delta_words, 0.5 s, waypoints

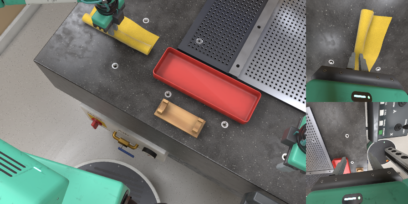R 309 736 130, 0 100 0, -45 0 -89, 70. L -142 899 566, 0 100 0, 50 0 87, 12. Camera 1788, -1 94 33, 100 1 0

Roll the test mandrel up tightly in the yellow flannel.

R left 1 away 1 L right 1 up 8 away 2 tipaway 0 open 1
